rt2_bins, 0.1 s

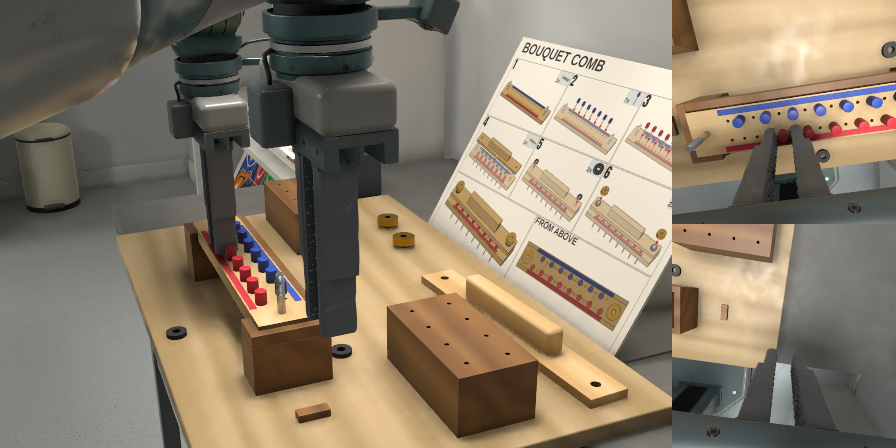R 453 -431 184, 0 0 -100, -2 -100 0, 18. L 466 -54 100, 0 0 -100, -2 -100 0, 18. Camera 273 -921 441, 33 88 -35, 93 -37 -3

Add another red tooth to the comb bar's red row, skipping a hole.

0 128 128 128 128 128 128 220 130 130 138 128 128 128 204
